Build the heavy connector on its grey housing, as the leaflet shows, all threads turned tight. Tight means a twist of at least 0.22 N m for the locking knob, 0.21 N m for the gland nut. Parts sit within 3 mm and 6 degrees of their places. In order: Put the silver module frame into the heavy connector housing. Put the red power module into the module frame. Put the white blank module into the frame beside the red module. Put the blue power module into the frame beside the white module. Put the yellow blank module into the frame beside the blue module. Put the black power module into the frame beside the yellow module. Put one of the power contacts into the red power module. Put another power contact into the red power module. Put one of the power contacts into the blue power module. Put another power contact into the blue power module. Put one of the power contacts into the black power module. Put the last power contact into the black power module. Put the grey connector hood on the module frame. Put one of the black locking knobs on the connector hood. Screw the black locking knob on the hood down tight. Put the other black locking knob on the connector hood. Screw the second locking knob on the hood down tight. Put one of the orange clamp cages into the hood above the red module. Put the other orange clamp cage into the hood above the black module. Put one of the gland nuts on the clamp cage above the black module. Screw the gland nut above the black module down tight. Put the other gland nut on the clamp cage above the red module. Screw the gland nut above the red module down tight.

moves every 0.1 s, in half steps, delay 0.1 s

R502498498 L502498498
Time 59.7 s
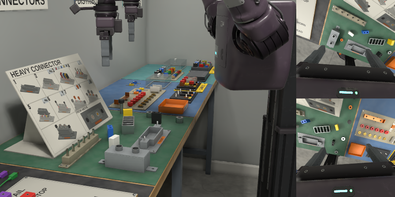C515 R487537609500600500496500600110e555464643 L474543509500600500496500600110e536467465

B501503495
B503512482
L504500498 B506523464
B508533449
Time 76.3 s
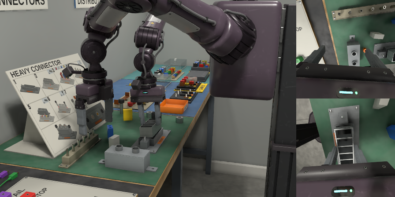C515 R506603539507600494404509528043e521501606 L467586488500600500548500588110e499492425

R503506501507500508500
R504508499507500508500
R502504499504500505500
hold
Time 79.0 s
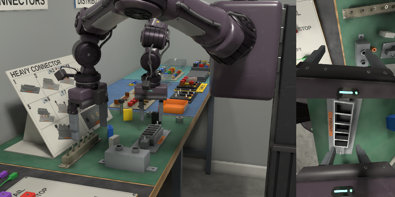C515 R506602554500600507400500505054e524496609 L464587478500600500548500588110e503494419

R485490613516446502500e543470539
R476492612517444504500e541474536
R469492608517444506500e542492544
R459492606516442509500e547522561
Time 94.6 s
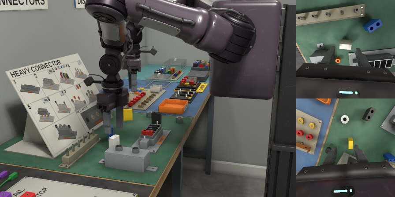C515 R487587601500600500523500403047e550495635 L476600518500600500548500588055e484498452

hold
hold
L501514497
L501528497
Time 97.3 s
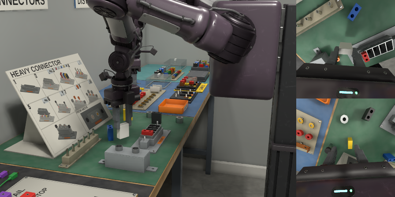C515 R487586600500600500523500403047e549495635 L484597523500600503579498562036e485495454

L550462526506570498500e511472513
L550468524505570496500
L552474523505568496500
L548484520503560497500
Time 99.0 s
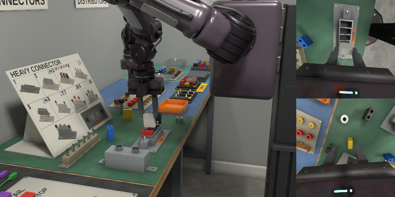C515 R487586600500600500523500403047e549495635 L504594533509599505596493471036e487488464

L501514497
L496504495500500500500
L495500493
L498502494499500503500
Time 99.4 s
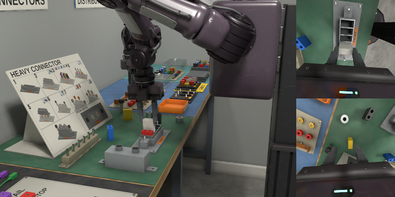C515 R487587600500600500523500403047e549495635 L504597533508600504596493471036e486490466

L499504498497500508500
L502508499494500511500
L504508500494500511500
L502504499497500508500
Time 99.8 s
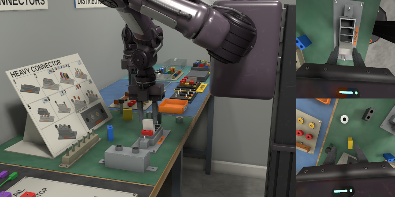C515 R487586600500600500523500403047e549495635 L504598533505600502596496471036e486490469

L502500499
hold
hold
L501512497498500501500
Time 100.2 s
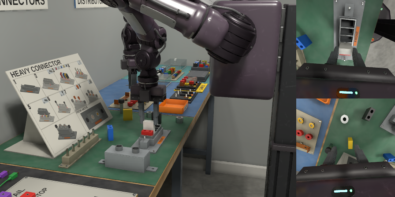C515 R487587600500600500523500403047e549495635 L504599533502600500596498471036e486490472

L502524499497500503500
L502528499
L502524499499500503500e498510518
L502516499e499508513
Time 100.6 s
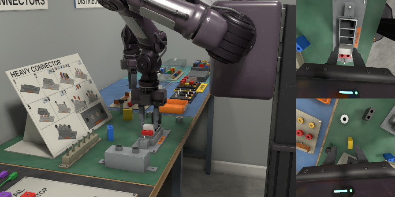C515 R487587600500600500523500403047e549495635 L504603533500600498596499471036e486492475

L501508497e500504504
L501504497
hold
hold
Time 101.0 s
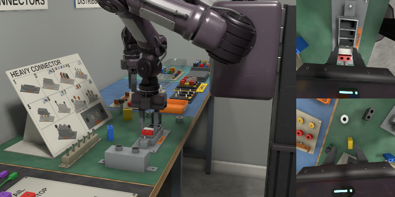C515 R487586600500600500523500403047e549495635 L504606533500600498596500471036e486493477

L501500497500500500511
hold
hold
hold
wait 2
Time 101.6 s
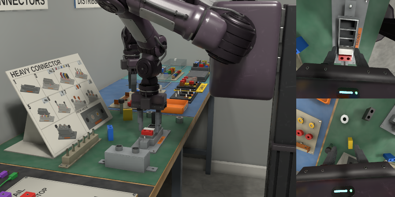C515 R487587600500600500523500403047e549495635 L504606533500600498596500472047e486493477

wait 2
R502490499500494500500 L503480497
R500482500500484500500 L499464498500502500508
R500482500500470500500 L480462503500518500500
R501488502500458500500e497486493 L459468509502538499500
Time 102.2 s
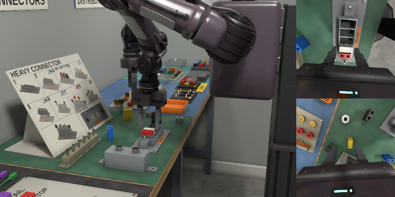C515 R487585601500600500529500404047e550494635 L504602533500600498596500471047e486491475

R500494504500448500500e497486493 L439480515502554499500
R498498505500442500500 L426492520502566499500
R498500507500438500500 L422500519502570499500e509490518
R498500507501436502500 L422504519503568501500e509492524
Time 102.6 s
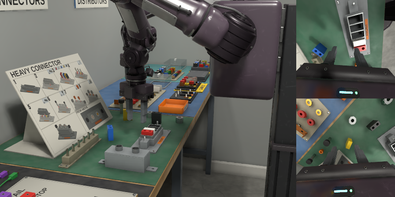C515 R487583602500600500562499422047e550492634 L492598536500600499578499437047e488487475

R500502506501438502500 L432504518503562501500
R502504506500438500500 L443504513501554502500e497510520
R500506506500436500500 L455504511500542500500e490522512
R500506504500438500500 L466504507500532500500e488526507
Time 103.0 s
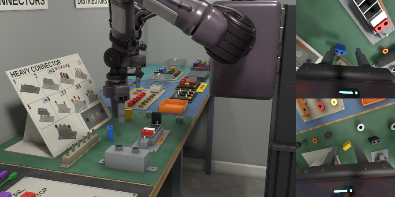C515 R486584604500600500592500460047e551490633 L476599541500600500540500409055e489486479

R500506504502444499500e493506498 L478502504501522502500e490520502
R500504504500452500500 L489502500501512502500e493516503
R501504502500464500500 L497500499
R501502502501472502500
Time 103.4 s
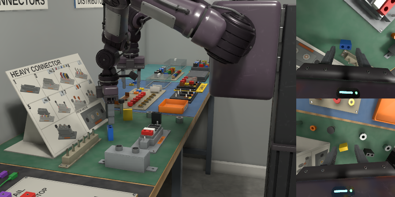C515 R486586606500600500600500502047e550490633 L470600542500600500523500403055e487490480

R502500499500480500500
R502500499500490500500
hold
hold
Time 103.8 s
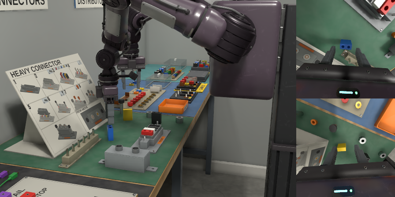C515 R485587606500600500598500518047e550490633 L470600542499600500523500403055e487490480

hold
hold
hold
L500498496
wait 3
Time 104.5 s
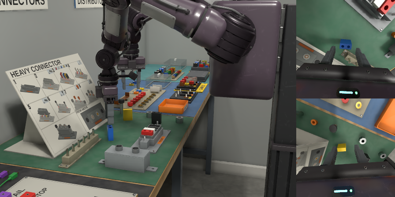C515 R485587606500600500598500517047e550490633 L470600542499600500523500403055e487490479

L503514497502502499500
L504530499
L503532497500502500500
L501526497e490528508
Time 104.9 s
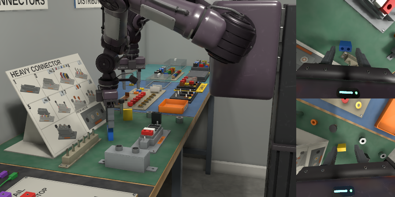C515 R485587606500600500598500517047e550490633 L470604542500600500522500403055e486492480

L502518499e490528502
L501508497e493518498
Le496512500
L501500497
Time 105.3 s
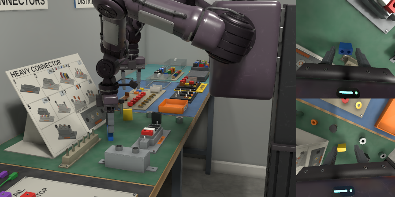C515 R485587606500600500598500517047e551490633 L470608542500600500522500402055e484497480

hold
L501498497500500500460
L503498497500500500460
L503498497500500500460
hold
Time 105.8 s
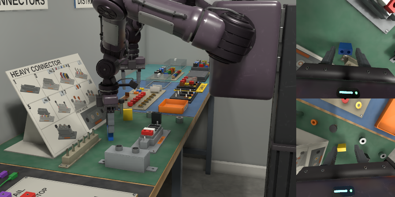C515 R485587606500600500598500517047e551490633 L470608542500600500522500402050e484497480

L501498497500500500460
L501500497500500500463
hold
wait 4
L507486497500494500500
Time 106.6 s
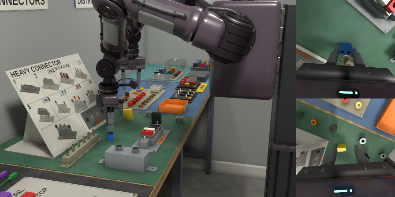C515 R485587606500600500598500517047e551490633 L470608542500600500522500402036e484497480

L518472495499486498500
L534462493499472498500
L552460491499458496500
L567458490500446494500
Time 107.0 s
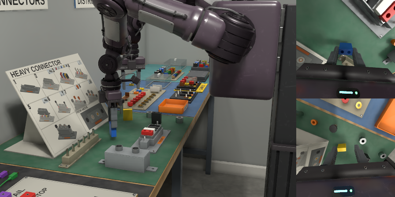C515 R485587606500600500598500517047e551490633 L474603541501600499533499406036e485495477

L575460489500436494500e499494475
L579462489500432494500e499496475
L577466490499434492500e497504475
L569474491501440491500e496510478
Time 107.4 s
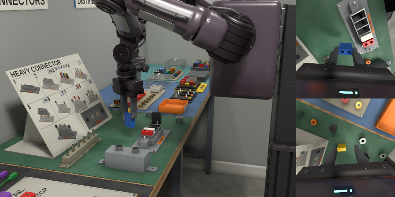C515 R485587606500600500598500517047e550490633 L490594540505600501572497430036e485494471

L561484492502448493500
L548496492500460496500
L536504495501470497500
L522508496501482497500
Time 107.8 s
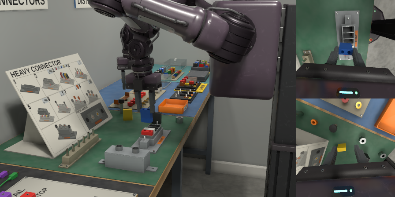C515 R485587606500600500598500517047e550490633 L504591538509600504594493466036e483497466

L510510498
L504506499500498500500
hold
hold
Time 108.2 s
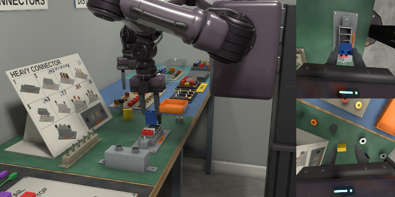C515 R485587606500600500598500517047e550490633 L506592538509599505596493471036e483498467

hold
L501514497
L499528498500498500500
L500524500
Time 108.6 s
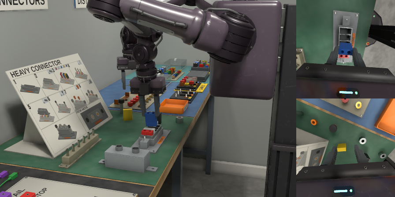C515 R485587606500600500598500517047e550490633 L506596538509599505596493472036e482500467

L499514498
L498506494
L495502493
L498500494500500504500
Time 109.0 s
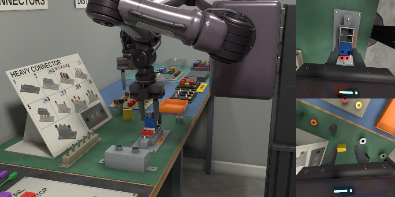C515 R485587606500600500598500517047e550490633 L505598538509599505596492472036e482501468

L500504496497500508500
L502506499494500511500
L504508500494500511500
L504506499497500508500
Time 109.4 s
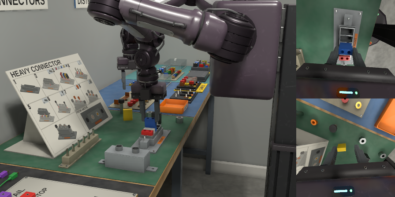C515 R485587606500600500598500517047e550490633 L506599538504600502596497472036e482500470

hold
hold
L501510497498500501500
L502522499e500506517
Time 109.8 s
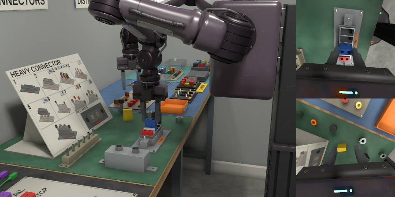C515 R485587606500600500598500517047e550490633 L506600538502600501596499472036e482501474

L504528499499500503500
L504526499499500503500
L503518497
L501508497
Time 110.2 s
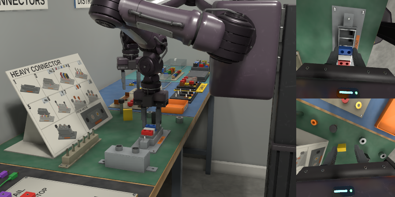C515 R485587606500600500598500517047e550490633 L506606538501600500596499472036e482502477

hold
hold
L501500497500500500511
hold
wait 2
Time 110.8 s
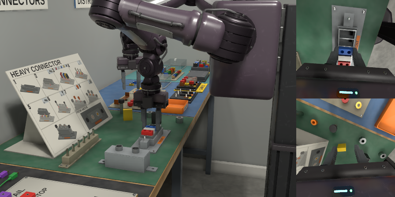C515 R485587606500600500598500517047e550490633 L506606538500600500596500472036e482503477

hold
hold
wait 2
R499508487500500500508 L502480499
R495522476 L498462494501502502500
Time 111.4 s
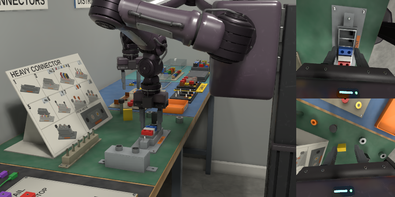C515 R485587606500600500598500517047e550490633 L506606538501600500596499472047e482503477

R491536465 L480462480501516502500
R489544455 L456472463500532500500
R490542457 L436476450500546500500
R492534467 L426478441500554500500e512470431
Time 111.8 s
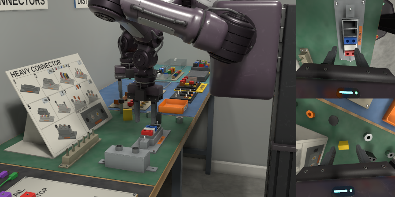C515 R483597597500600500598500517055e542494629 L497598531500600500587500451047e483497466

R496520478 L423478439500558500500
R499510487 L423478439500560500500
L423480439500560500500
L421482438500560500500
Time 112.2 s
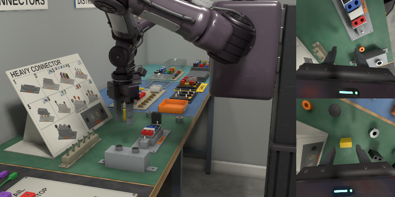C515 R482600594500600500598500517055e540496628 L479593518501600500558500418047e487492451

L421482438501560502500
L421482440501560502500e512500463
L421484440499560503500e506506472
L423484439498558501500e503512475
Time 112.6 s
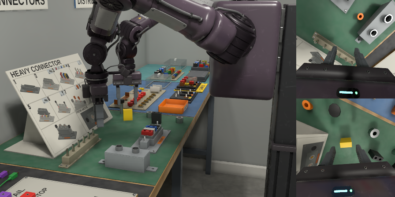C515 R482600594500600500598500517055e540496628 L464590506500600501521501402047e490491443

L432484445498554501500e502510484
L442488454500546500500e502500495
L454490464501536502500
L467492474501528502500
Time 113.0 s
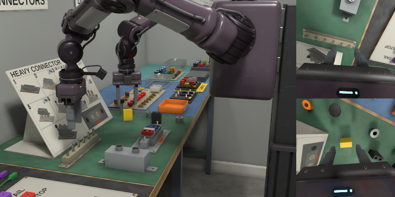C515 R482600594500600500598500517055e540496628 L449587495501600500484501401047e491492439

L479494484498518501500
L490496491498510501500e494508507
L497496497
L501498497
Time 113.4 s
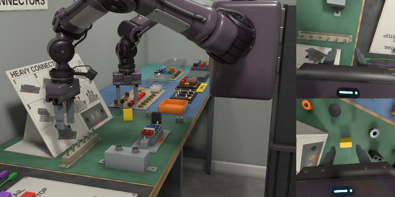C515 R482600594500600500598500517055e540496628 L444587492500600500472500404047e491492438

hold
hold
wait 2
L503500503
hold
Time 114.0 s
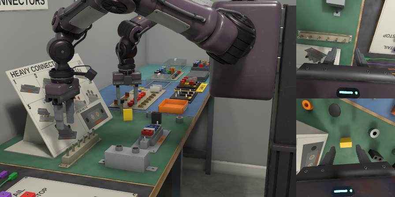C515 R482600594500600500598500517055e540496628 L444587492500600500472500404047e491492438

hold
hold
R503514501
R504528500500502500500
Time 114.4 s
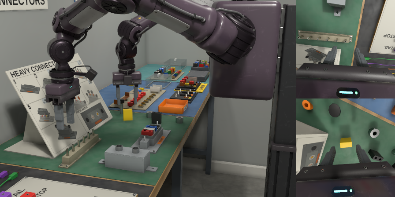C515 R482600594500600500598500517055e540496628 L444587492500600500472500404047e491492438

R504532500 L503498501
R503528501e487526501
R503518501e490526502
R503508501e495522504
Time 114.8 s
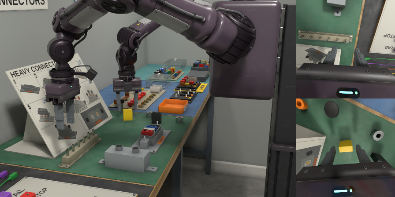C515 R482607595500600500599500517055e538500628 L444587492500600500472500404047e491492438

R502502499
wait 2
R502498499500500500460
R502498499500500500460
R503498501500500500460
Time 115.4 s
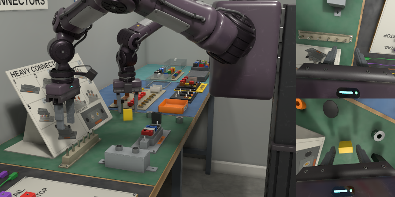C515 R482608594500600500599500517055e538503629 L444587492500600500472500404047e491492438

hold
hold
R502498499500500500460
R502498499500500500490
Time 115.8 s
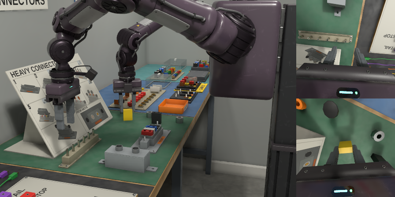C515 R482608595500600500599500517036e538503630 L444587492500600500472500404047e491492438

R502498499501500502490
R502500499501500502490
R502498499500500500500
hold
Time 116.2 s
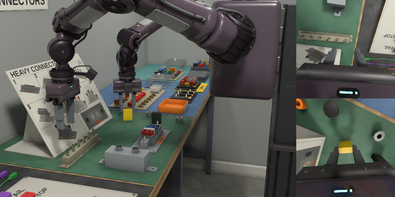C515 R482608594500600500599500517036e538502630 L445587492500600500472500404047e491492438

hold
hold
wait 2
R507486495
R510474486502504499500
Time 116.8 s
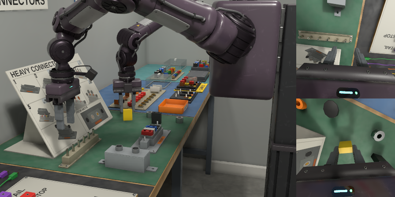C515 R482607594500600500599500517036e538502629 L444587492500600500472500404047e491492438

R518468468502510499500
R529468446504514499500
R536470426503518497500
R542474413503520497500
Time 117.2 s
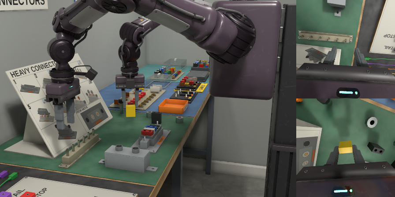C515 R487601585501600502600499508036e538500628 L445587492500600500472500404047e491492438

R546478407505522496500
R548480407505524496500
R546480407502524495500e465482447
R545482410502522495500e466472440
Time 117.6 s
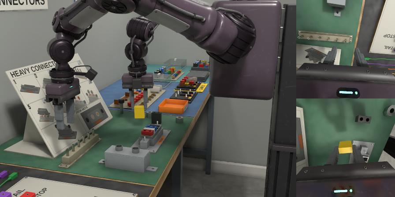C515 R497595563505600505599496489036e529497617 L444587492500600500472500404047e491492439

R542486420503520497500e468486444
R537490430501518497500e474496454
R531492445501516497500e482490460
R521492460501512497500e490478463
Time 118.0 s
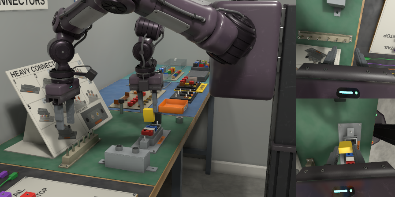C515 R505593548508600506597494476036e525494608 L444587492500600500472500404047e491492439

R514494475499506498500e495486476
R510496488500504500500
R506498493
hold
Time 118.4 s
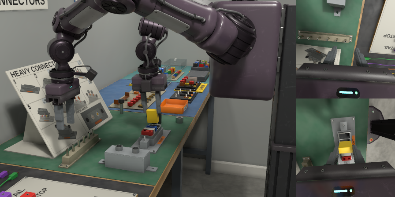C515 R507592543509599506596493471036e523491602 L444587492500600500472500404047e491492439

hold
hold
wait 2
R504500505
hold
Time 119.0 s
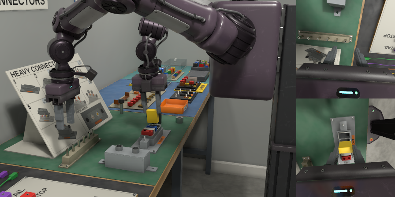C515 R507592543509599506596493471036e523491602 L444587492500600500472500404047e491492439

hold
R503498501
hold
R503500501
R503514501498500501500
R503526503496500500500
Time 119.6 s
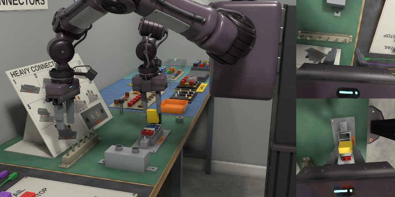C515 R507593543509599506596493471036e523492603 L444587492500600500472500404047e491492439

R503522503496500501500
R501512502
R499506498
R497502497
